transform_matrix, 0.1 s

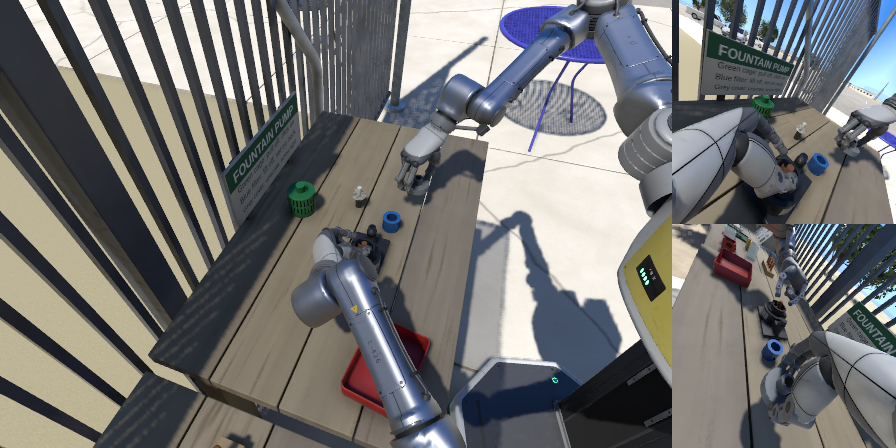R 470 -403 78, 0 0 -100, 79 62 0, 50, tips 13 16 134, 26 83 135, 7 83 136, -11 46 60. L 610 -182 90, -62 -59 -53, -69 72 0, 16, tips 15 -28 134, 17 -73 135, 7 -47 80, -11 -44 71. Camera 604 348 729, 7 -67 -74, -100 -9 -1
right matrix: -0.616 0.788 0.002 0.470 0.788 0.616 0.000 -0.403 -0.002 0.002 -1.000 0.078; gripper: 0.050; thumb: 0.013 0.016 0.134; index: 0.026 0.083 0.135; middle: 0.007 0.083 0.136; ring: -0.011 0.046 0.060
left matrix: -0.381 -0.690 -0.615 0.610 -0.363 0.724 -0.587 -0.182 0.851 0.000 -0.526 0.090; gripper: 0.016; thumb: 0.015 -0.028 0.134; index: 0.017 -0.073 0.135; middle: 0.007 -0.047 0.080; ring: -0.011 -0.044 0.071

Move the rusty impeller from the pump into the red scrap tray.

right matrix: -0.616 0.788 0.002 0.470 0.788 0.616 -0.001 -0.403 -0.002 0.001 -1.000 0.078; gripper: 0.035; thumb: 0.016 0.053 0.124; index: 0.024 0.063 0.130; middle: 0.007 0.067 0.131
left matrix: -0.381 -0.690 -0.615 0.608 -0.363 0.724 -0.587 -0.184 0.851 0.000 -0.526 0.088; gripper: 0.013; thumb: 0.015 -0.030 0.134; index: 0.016 -0.071 0.135
